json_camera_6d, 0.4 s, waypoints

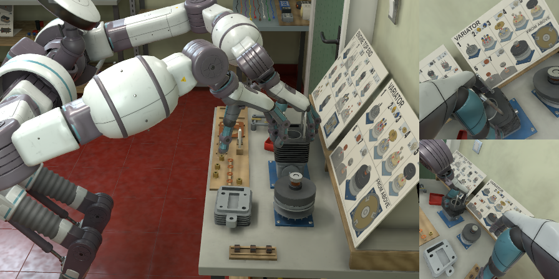R 97 4 1226, 1 87 49, 96 -16 25, 111, tips 21 -8 153, 30 124 155, 6 124 155. L 246 -16 1553, 2 87 50, -100 -1 6, 91, tips 25 -4 153, 30 -116 157, 6 -115 154. Base. Camera 896, -1 -87 -49
{"right": {"position": [0.097, 0.004, 1.226], "rotation": [-0.290, -0.469, 0.834, 0.957, -0.156, 0.245], "gripper": 0.111, "thumb": [0.021, -0.008, 0.153], "index": [0.030, 0.124, 0.155], "middle": [0.006, 0.124, 0.155]}, "left": {"position": [0.246, -0.016, 1.553], "rotation": [-0.057, 0.495, -0.867, -0.998, -0.014, 0.058], "gripper": 0.091, "thumb": [0.025, -0.004, 0.153], "index": [0.030, -0.116, 0.157], "middle": [0.006, -0.115, 0.154]}, "base": [0.000, 0.000, 0.000]}

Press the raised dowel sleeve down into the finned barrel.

{"right": {"position": [0.099, 0.005, 1.227], "rotation": [-0.288, -0.469, 0.835, 0.957, -0.155, 0.243], "gripper": 0.111, "thumb": [0.021, -0.007, 0.154], "index": [0.030, 0.124, 0.155], "middle": [0.006, 0.124, 0.155]}, "left": {"position": [0.247, -0.016, 1.559], "rotation": [-0.053, 0.493, -0.869, -0.999, -0.016, 0.052], "gripper": 0.076, "thumb": [0.022, -0.028, 0.153], "index": [0.030, -0.109, 0.158], "middle": [0.006, -0.105, 0.154]}, "base": [0.000, 0.000, 0.000]}
